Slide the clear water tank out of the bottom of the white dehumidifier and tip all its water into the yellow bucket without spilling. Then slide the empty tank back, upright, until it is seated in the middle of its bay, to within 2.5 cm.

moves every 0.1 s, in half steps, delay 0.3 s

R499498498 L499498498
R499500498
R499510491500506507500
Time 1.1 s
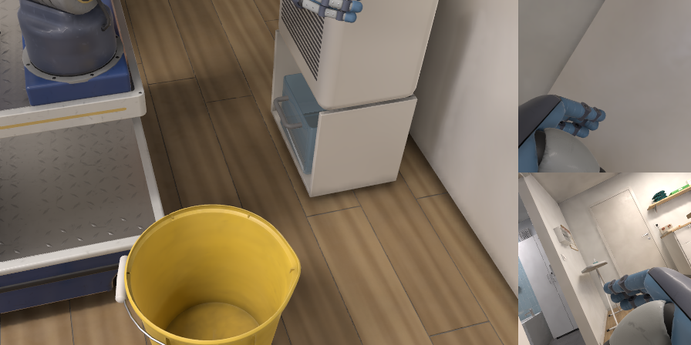C545 R536610440595506470474468409081t513490603i518589604m503590605r489590602e473649547 L526594554577511437438491422080t513510603i518411604m503411605r489410602e420533542

R498526478496512517500 L498498501
R496542463493520528500
R492558449492526540500
R488570442489530551500
R483582438487534562500
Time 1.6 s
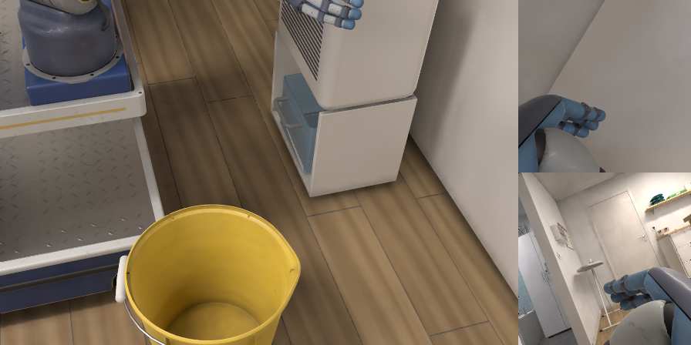C545 R536611439594510467472466410081t513490603i518589604m503590605r489590602e474648547 L526594554577511437438491422080t513510603i518411604m503411605r489410602e420533542

R478590438483534572500
R477592444482530581500
R478592448482524589500
R481592458479518592500
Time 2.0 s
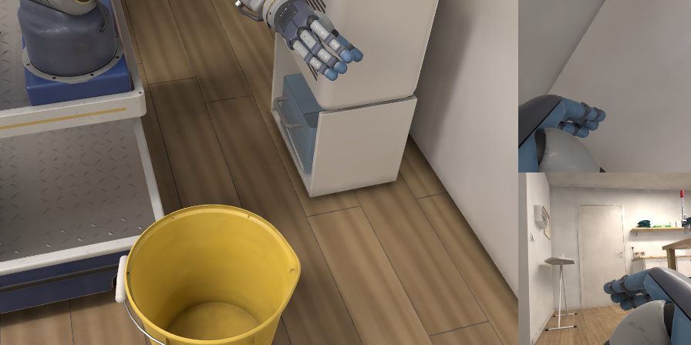C545 R533629425574539445469446421081t513490603i518589604m503590605r489590602e479646545 L526594554577511437438491422080t513510603i518411604m503411605r489410602e420533542

R490592469479508595500
R502588480480498594500
R514586489483490590500e535464474
R527586502486482584500e535456474
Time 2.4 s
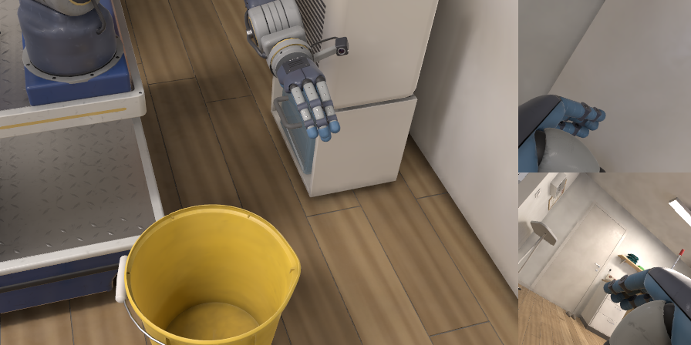C545 R527650413527562426499424435081t513490603i518589604m503590605r489590602e486640541 L526594554577511437438491422080t513510603i518411604m503411605r489410602e420533542

R540584515488474576500e529468475
R545580524490468567500e525478475
R548574532492466559500e523474476
R547566539494466548500e520474479
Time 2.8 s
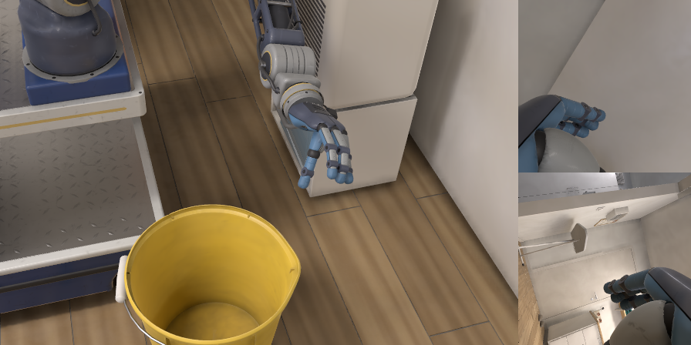C545 R528667410493557418548430447081t513490603i518589604m503590605r489590602e494634535 L526594554577511437438491422080t513510603i518411604m503411605r489410602e420533542

R546556540496468535500e516482481
R538546535498472527500e515486482
R528532530500478519500e511488487
R518520522500486512500e506492491
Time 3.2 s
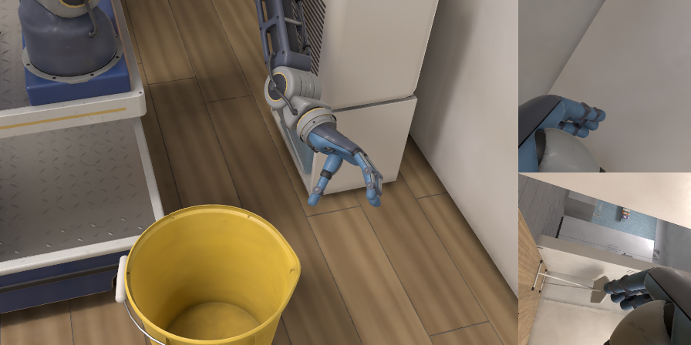C545 R539685417488544411588464471081t513490603i518589604m503590605r489590602e498629530 L526594554577511437438491422080t513510603i518411604m503411605r489410602e420533542

R508508509500492504500
hold
R499498498500500500500
hold
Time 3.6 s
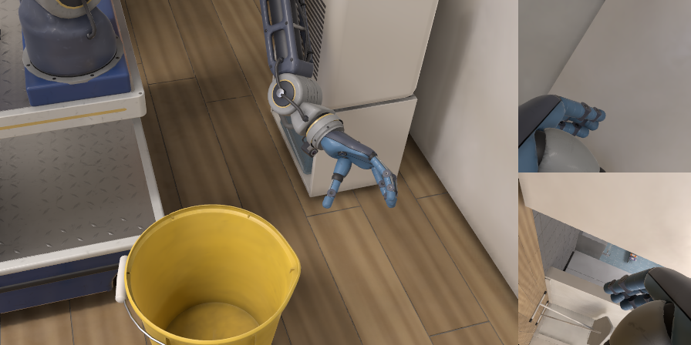C545 R546693424497541409597478487081t513490603i518589604m503590605r489590602e500627528 L526594554577511437438491422080t513510603i518411604m503411605r489410602e419533542

R498498501
R498498501501500502500t500511501i500489501m500488500r500488500
R498498501503498505500i500488501
R501498502505494511500t500513501i500487500m500488500r500489500
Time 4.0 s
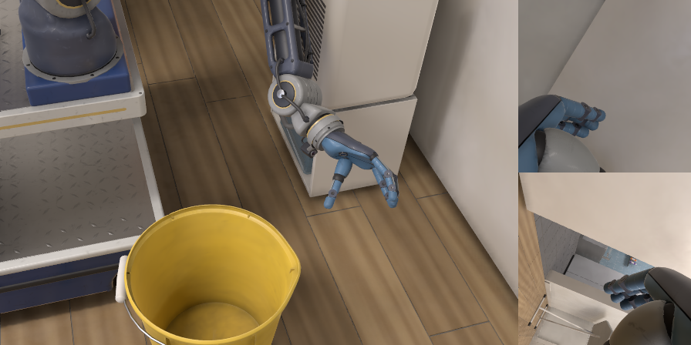C545 R546694424498541409597478488081t513490603i518589604m503590605r489590602e501626528 L526594554577511437438491422080t513510603i518411604m503411605r489410602e419533542

R502498503506492517500t500511500i500489500m500488500r500489500
R500498504509490523500t500511500i500488500m500488500r500488500
R501496506511488526500t500511500i500488500m500488500r500488500
R500496507514484527500t500510500i500495500m500495500r500495500
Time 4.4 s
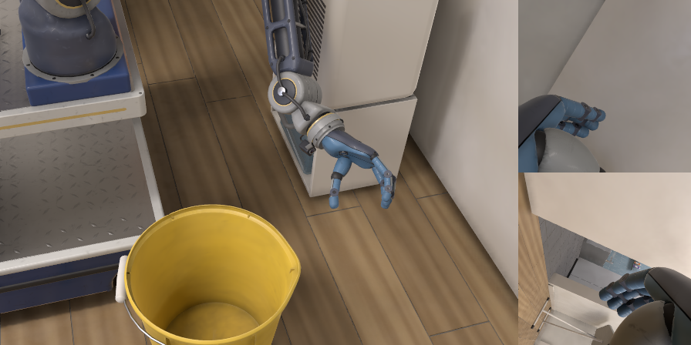C545 R546694424498542409598483490064t513501605i518576605m503578605r490578602e501624527 L526594554577511437438491422080t513510603i518411604m503411605r489410602e419533542

R499496506514480527500t500503500i500496500m500495500r500495500
R499494506515476524500t500503500
R497494507516474518500i500497500m500498500
R497494507516470514500t501510498i500493499m500497499
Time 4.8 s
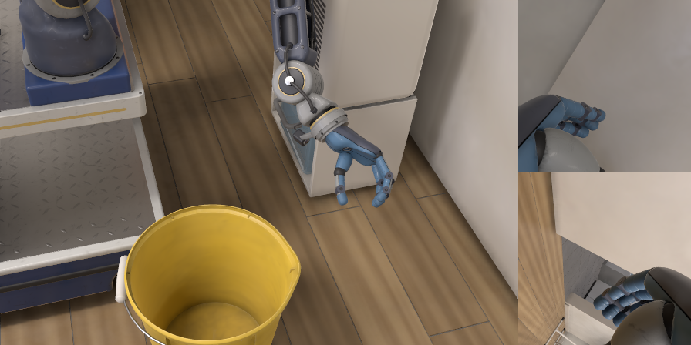C545 R546694425497548412600500497039t513512605i518564605m503565605r490566602e505611520 L526594554577511437438491422080t513510603i518411604m503411605r489410602e419533542

R495494508515468509500t500502500i500500499m500499500
R492496510513466506500i500502500
R489500513513466502500
R484504517512466497500
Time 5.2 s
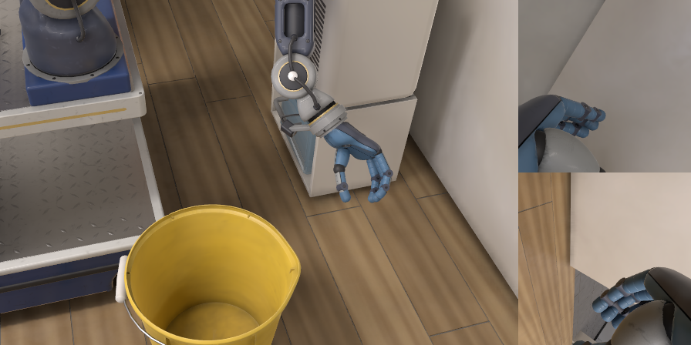C545 R546693427507558419597516519030t513518604i518559605m503561605r490562602e508595507 L526594554577511437438491422080t513510603i518411604m503411605r489410602e419533542

R481508523515466493500t500499500
R478510530516466492500
R474514537516468492500
R470516542518470491500
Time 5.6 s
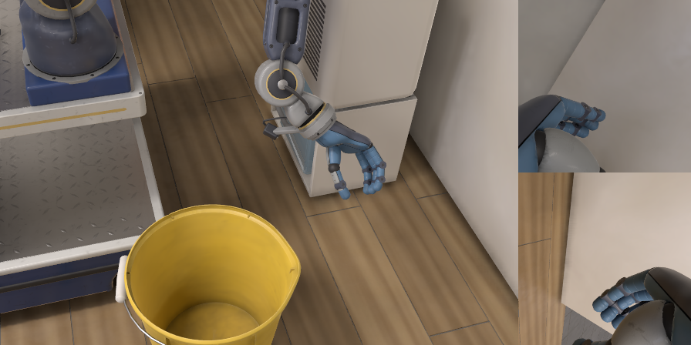C545 R545693431525565429588515545030t513518605i518561605m503561605r490562602e509589495 L526594554577511437438491422080t513510603i518411604m503411605r489410602e419533542

R467518549522472489500
R466520556523474488500
R464522560523474488500
R464522564526476489500
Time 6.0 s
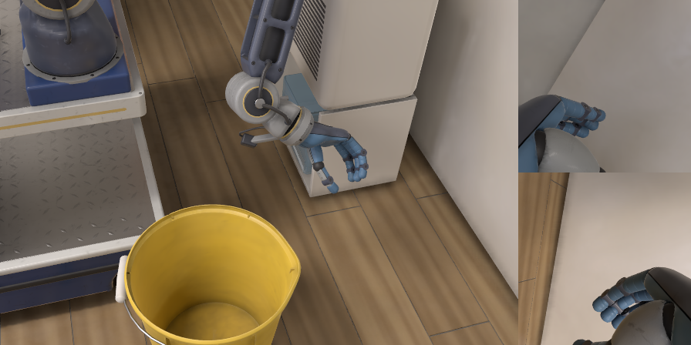C545 R540697439545571446575503566031t513518605i518561605m503561605r490562602e512592487 L526594554577511437438491422080t513510603i518411604m503411605r489410602e419533542

R465524569530480488500
R465528573531484490500e513564487
R464530576531486490500e511562477
R465532580534486491500e510552447
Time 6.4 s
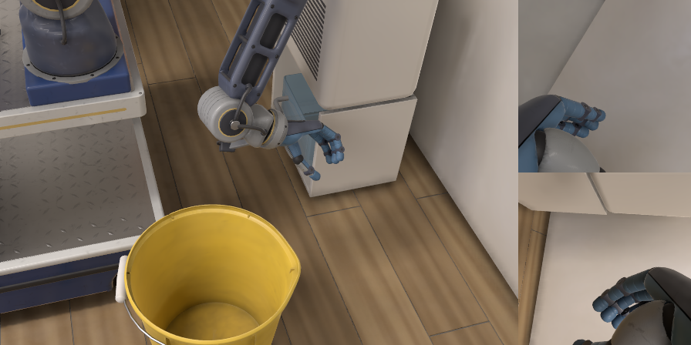C545 R533702453559574469561484578031t513518605i518561605m503561605r490562602e516601481 L526594554577511437438491422080t513510603i518411604m503411605r489410602e419533542

R467534584536490494500e504550422
R471536586536492497500e499554418
R473538587534494498500e493566424
R473540589534494498500e488578427
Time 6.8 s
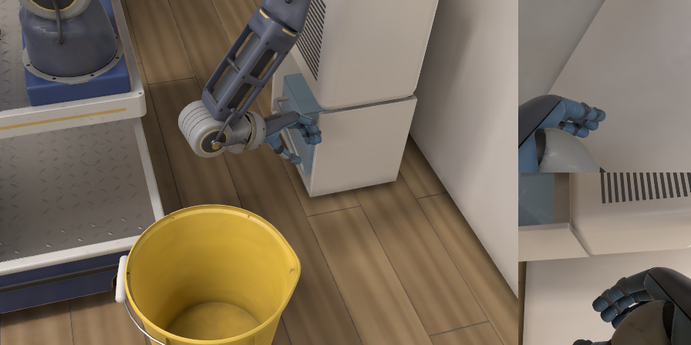C545 R525708471566574494551461577031t513518605i518561605m503561605r490562602e518614474 L526594554577511437438491422080t513510603i518411604m503411605r489410602e419533542

R475540593533496501500e480586430
R478540594532498502500e474592439
R480540594530500503500e474596465
R482538593528500504500e479590504
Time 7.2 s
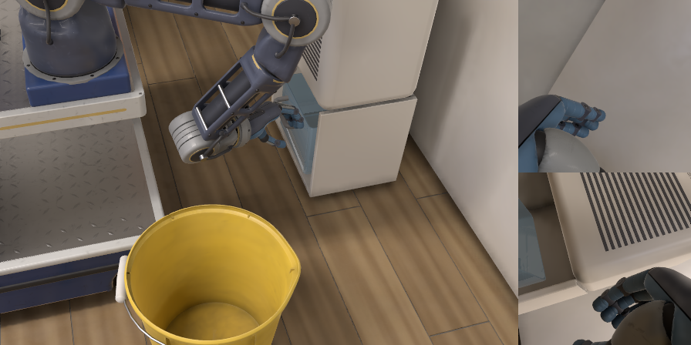C545 R519717490568572516547441566031t513518605i518561605m503561605r490562602e517628457 L526594554577511437438491422080t513510603i518411604m503411605r489410602e419533542

R483536590528500507500
R485532582523502507500
R487526571520504506500
R489520558517504504500
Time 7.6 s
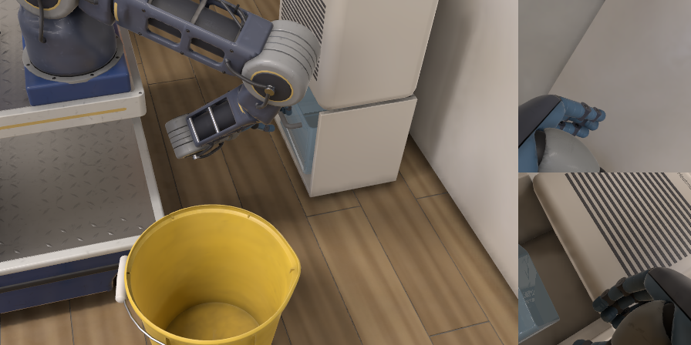C545 R515725511567567532548429551031t513518605i518561605m503561605r490562602e512648450 L526594554577511437438491422080t513510603i518411604m503411605r489410602e420533542

R492514545512502504500
R495508526507502503500
hold
hold
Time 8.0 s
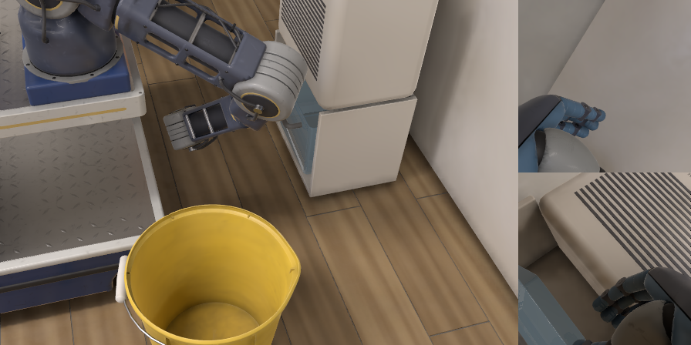C545 R512731527565565540552424538031t513518605i518561605m503561605r490562602e508662458 L526594554577511437438491422080t513510603i518411604m503411605r489410602e420533542

L499498498
R500500500
R504500507499502503500t500501500i500499500m500499500r500499500
R511502514497510507500
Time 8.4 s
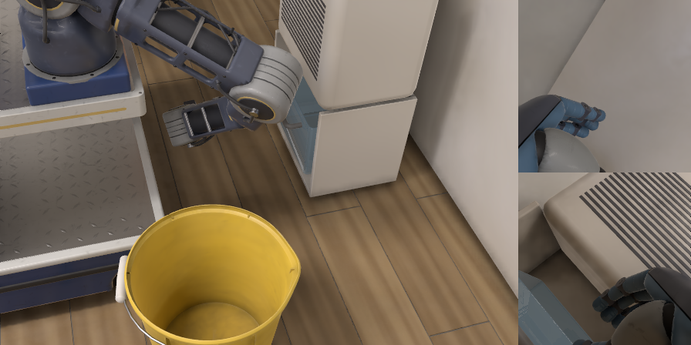C545 R511732531564564542554424535031t513518605i518561605m503561605r490562602e507664460 L526594554577511437438491422080t513510603i518411604m503411605r489410602e420533542

R517502525495516510500r500499500
R523504533494520513500
R529508536493522516500 L498498501
R531510535493522516500e503502540
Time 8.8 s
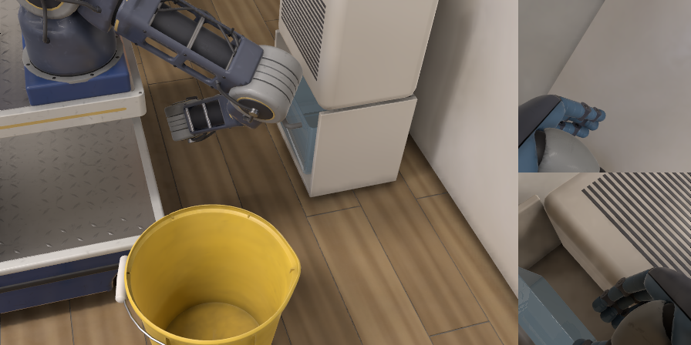C545 R513733533564567537558426534030t513518605i518560605m503560605r490561602e507665460 L526594554577511437438491422080t513510603i518411604m503411605r489410602e420533542

R532512532494520513500e511490552
R532516530494516513500e511486552
R534518524496512512500e511482545
R534520521496508509500e510480543
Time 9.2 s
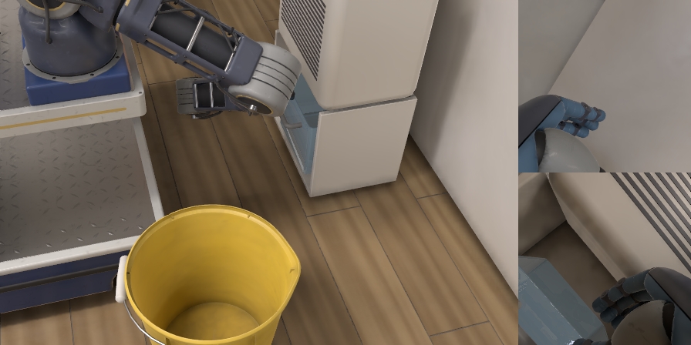C545 R519736540561576524571435527029t513518605i518560605m503560605r490561602e507666466 L526594554577511437438491422080t513510603i518411604m503411605r489410602e420533542

R531522516495504515500t500504500i500499500m500499500r500498500e511474538
R524520509493502523500t500508498i500496499m500498499e517462527
R517520504492502529500t500504499i500498500m500499500r500496500e516462514
R509522504491500531500t501511497i500494499m500496499 L499498498
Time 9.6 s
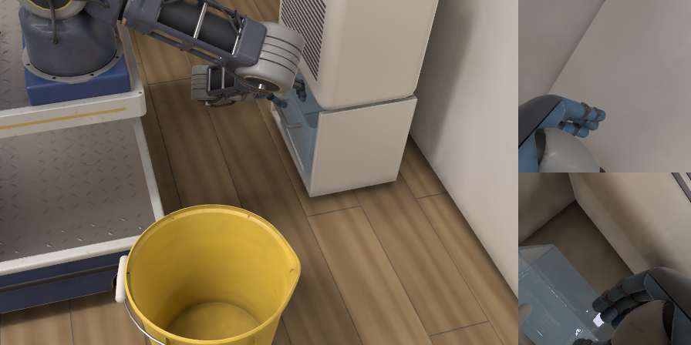C545 R526741545555582516578442523029t513519605i518560605m503560605r490561602e509663476 L526594554577511437438491422080t513510603i518411604m503411605r489410602e420533542

R508524502491500531500t500501500i500499500m500499500
R508526502491500531500t501508498i500495499m500497499
R508524502492500526500t500498501i500500501m500500501r500498500
R506522501496500517500t499494502i500501501r500500499
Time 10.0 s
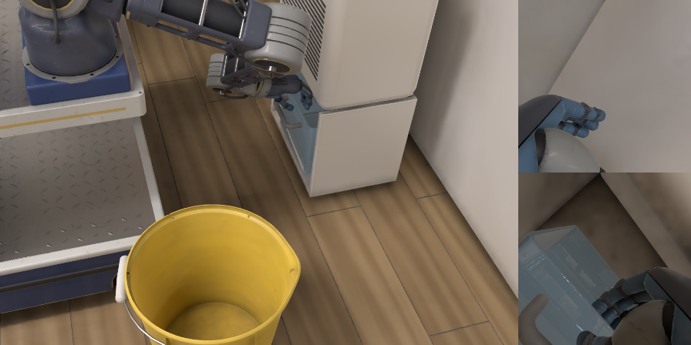C545 R529746546537592511589462526016t513528603i518556605m503557605r490557602e512656480 L526594554577511437438491422080t513510603i518411604m503411605r489410602e420533542

R504518500498500508500t499492502r500501500
R500508500t499494501r500501500
Ri500501500
hold
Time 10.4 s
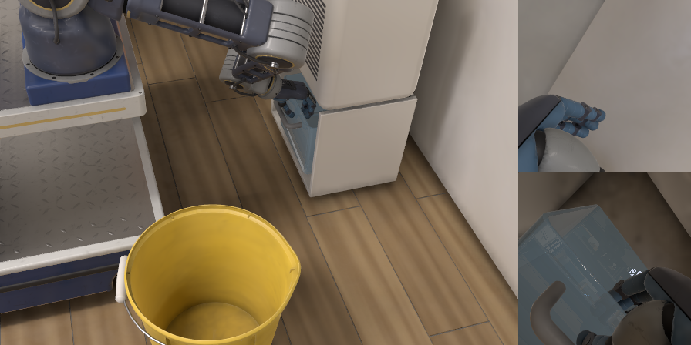C545 R530752546521598506594478527019t513525604i518555605m503557605r490556602e513654480 L526594554577511437438491422080t513510603i518411604m503411605r489410602e420533542

R498500501500500500500t500504500i500494500m500494500r500495500
Rt500505500i500495500
Ri500494500m500494500r500495500
Rt500499500i500494500m500494500r500495500
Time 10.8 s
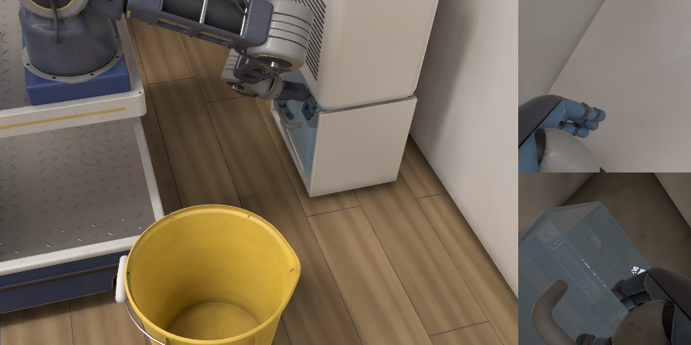C545 R530753546520598506594479527021t512523604i518556605m503557606r490557602e513654480 L526594554577511437438491422080t513510603i518411604m503411605r489410602e420533542

Ri500494500m500494500r500495500
Ri500494500m500494500r500495500
Rt500501500i500495500r500494500
Rt501511497i500495497m500497498r500495500
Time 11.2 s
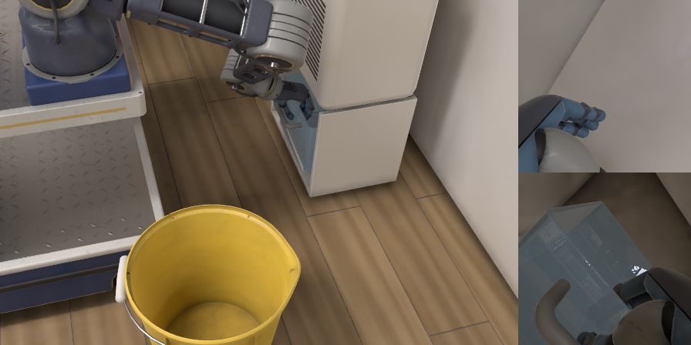C545 R530753546520598506594479527011t512525605i518548606m503549606r490550602e513654480 L526594554577511437438491422080t513510603i518411604m503411605r489410602e420533542

Rt502523493i499489495m500495497r500496500
Rt504532485i499485491m501492495r500495500
R502496499t504530485i498484491
Rt504529485i499482490m500491495r501493497
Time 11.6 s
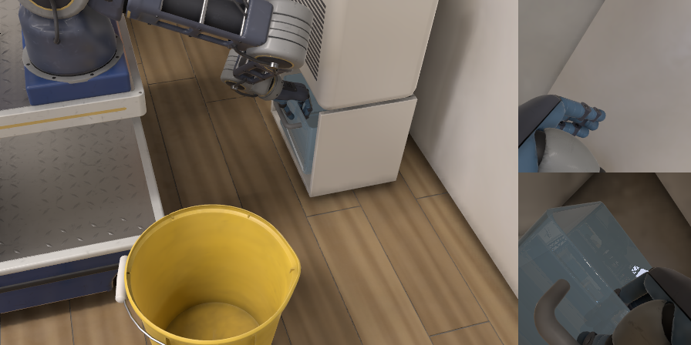C545 R530753546520598506594479527002t512527604i518541604m503543605r490543602e513654480 L526594554577511437438491422080t513510603i518411604m503411605r489410602e420533542

R500496500500500500500r502492496
R500496500r502492496
Ri499483491m503493496
hold
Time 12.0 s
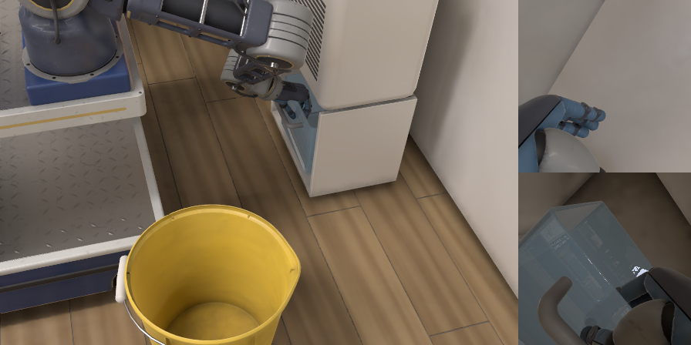C545 R530753546520598506594479527000t512531604i517541604m502542604r489542603e513654480 L526594554577511437438491422080t513510603i518411604m503411605r489410602e420533542

hold
hold
hold
R500494500
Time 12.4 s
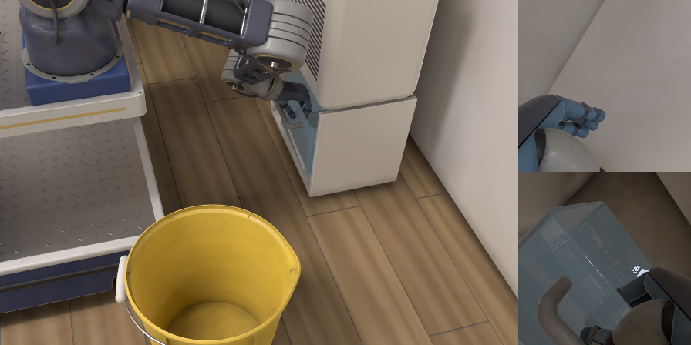C545 R530753546520598506594479527000t512531604i517541604m504542604r489542603e513654480 L526594554577511437438491422080t513510603i518411604m503411605r489410602e420533542

hold
hold
hold
R497492499500500496500
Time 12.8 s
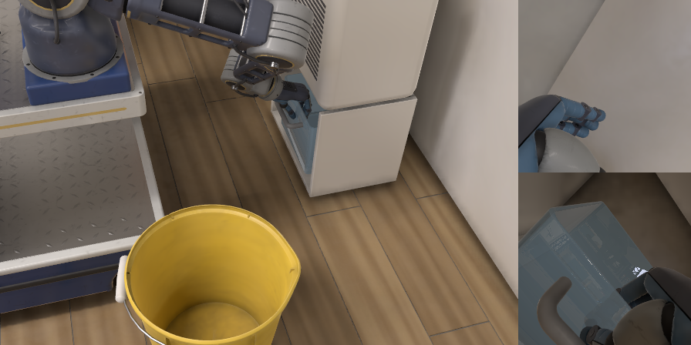C545 R530753546520598506594479527000t513531604i517541604m505542604r489542603e513654480 L526594554577511437438491422080t513510603i518411604m503411605r489410602e420533542

R492490498502500492500
R488488496504500488500
R482484494504500483500e498504508
R468474489505500481500e502494518
